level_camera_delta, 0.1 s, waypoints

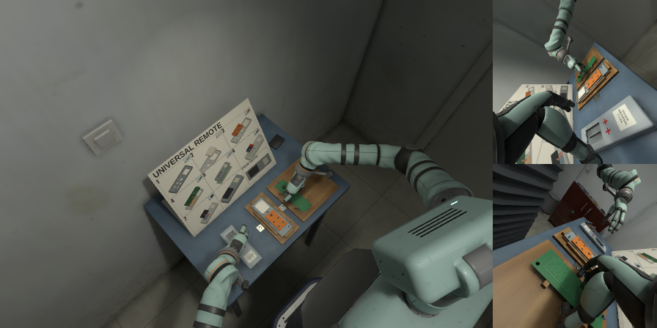R 139 1114 508, 0 100 0, -73 0 -68, 32, tips 13 8 93, 13 70 93, 5 36 62. L -58 1045 312, -13 95 28, -47 19 -86, 81, tips 13 10 103, 18 -89 104, 3 -89 105. Base. Camera 1126, -3 86 50, 100 3 0

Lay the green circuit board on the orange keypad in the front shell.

R500500500500500501491t501507498i501494498m500500500 L500500500500499499500t500500500 B500500500
